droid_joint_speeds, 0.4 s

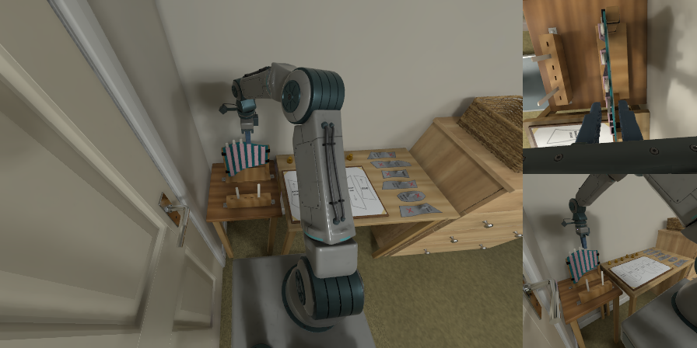R joints -1 42 22 79 -16 63 -64, 639 151 236, 0 0 -100, 100 0 0, 22. Torso joints 518. Camera 0 144 783, 63 -5 -78, -8 -100 0

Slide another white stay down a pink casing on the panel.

[0.09, -0.37, 0.05, 0.60, 0.07, -0.23, 0.05, 0.80, 0.000]
